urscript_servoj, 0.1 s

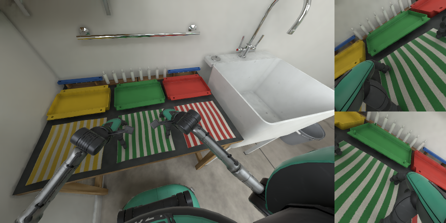R joints 7 25 -26 129 5 -77 41, 435 -97 19, 3 17 -99, 100 -1 3, 96, tips 15 -12 123, 24 105 124, 6 106 125, -10 40 66, -22 39 59. L joints 12 32 -32 129 8 -77 47, 432 96 15, 2 -16 -99, -100 1 -2, 96, tips 16 12 123, 23 -104 125, 6 -106 125, -10 -40 66, -22 -39 60. Torso joints 200. Base. Head -14 42. Camera 156 -20 500, 59 -18 -79, -24 -97 4
servoj([0.1267, 0.4293, -0.4607, 2.2514, 0.0837, -1.3445, 0.7084]) # right
rq_move(0) # right
set_thumb([0.015, -0.012, 0.123]) # right
set_index([0.024, 0.105, 0.124]) # right
set_middle([0.006, 0.106, 0.125]) # right
set_ring([-0.010, 0.040, 0.066]) # right
set_little([-0.022, 0.039, 0.059]) # right
servoj([0.2069, 0.5514, -0.5571, 2.2437, 0.1370, -1.3356, 0.8287]) # left
rq_move(0) # left
set_thumb([0.016, 0.012, 0.123]) # left
set_index([0.023, -0.104, 0.125]) # left
set_middle([0.006, -0.106, 0.125]) # left
set_ring([-0.010, -0.040, 0.066]) # left
set_little([-0.022, -0.039, 0.060]) # left
set_torso([0.200])
set_base([0.000, 0.000, 0.0000])
set_head([-0.2451, 0.7326])

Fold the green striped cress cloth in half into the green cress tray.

servoj([0.1237, 0.4293, -0.4620, 2.2448, 0.0811, -1.3359, 0.7089]) # right
set_little([-0.021, 0.039, 0.059]) # right
servoj([0.2080, 0.5500, -0.5573, 2.2394, 0.1395, -1.3360, 0.8280]) # left
set_thumb([0.015, 0.013, 0.123]) # left
set_index([0.024, -0.106, 0.125]) # left
set_middle([0.006, -0.107, 0.126]) # left
set_ring([-0.010, -0.041, 0.065]) # left
set_little([-0.021, -0.039, 0.059]) # left
set_base([0.000, 0.000, 0.0001])
